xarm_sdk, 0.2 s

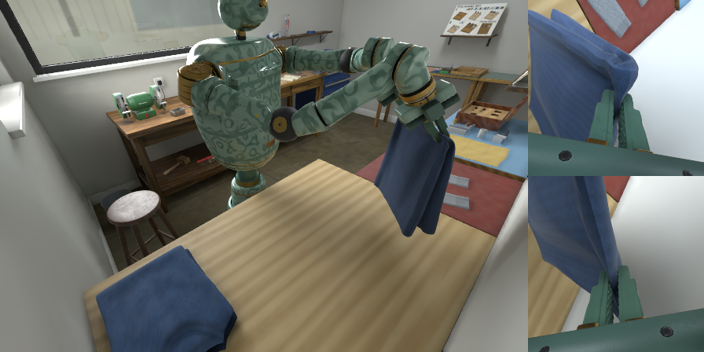R 690 -64 420, 53 31 -79, 67 41 62, 7. L 603 87 419, 53 32 -79, 67 41 62, 7. Base. Camera 649 -747 692, -49 67 -56, 83 56 -5
right.set_servo_cartesian([689.9, -63.9, 420.0, 141.9, 0.3, 121.1])
right.set_gripper_position(56)
left.set_servo_cartesian([602.5, 86.6, 418.5, 141.8, 0.1, 121.1])
left.set_gripper_position(56)
base.move(0.0, 0.0, 0.0)

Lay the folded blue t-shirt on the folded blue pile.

right.set_servo_cartesian([689.8, -64.2, 420.4, 141.8, 0.2, 121.0])
right.set_gripper_position(43)
left.set_servo_cartesian([602.5, 86.9, 418.7, 141.6, 0.0, 121.1])
left.set_gripper_position(42)
base.move(0.0, -8.2, -1.5)
